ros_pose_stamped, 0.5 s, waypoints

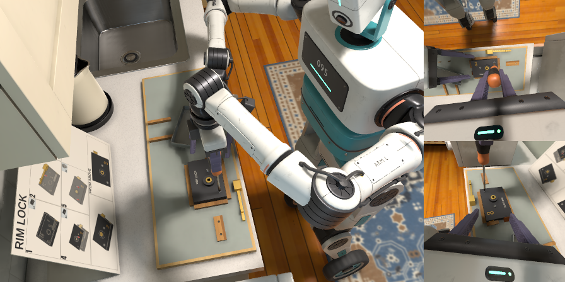R 441 -46 983, 36 60 -71, 86 -52 0, 90. L 458 70 1113, 1 1 -100, 12 99 1, 28. Base. Camera 565 574 1932, -12 -56 -82, -94 34 -9
right_pose: {position: {x: 0.4411, y: -0.0457, z: 0.9827}, orientation: {x: -0.805, y: -0.456, z: -0.332, w: 0.187}}
right_gripper: {position: 0.0900}
left_pose: {position: {x: 0.4578, y: 0.0697, z: 1.1132}, orientation: {x: 0.059, y: 0.998, z: 0.004, w: 0.006}}
left_gripper: {position: 0.0285}
base: {forward: 0.0000, left: 0.0000, turn_left: 0.000}

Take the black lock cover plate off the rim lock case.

right_pose: {position: {x: 0.4412, y: -0.0456, z: 0.9824}, orientation: {x: -0.805, y: -0.456, z: -0.331, w: 0.187}}
left_pose: {position: {x: 0.4580, y: 0.0700, z: 1.1102}, orientation: {x: -0.235, y: 0.972, z: 0.004, w: 0.005}}
left_gripper: {position: 0.0000}
base: {forward: -0.0001, left: 0.0000, turn_left: 0.000}
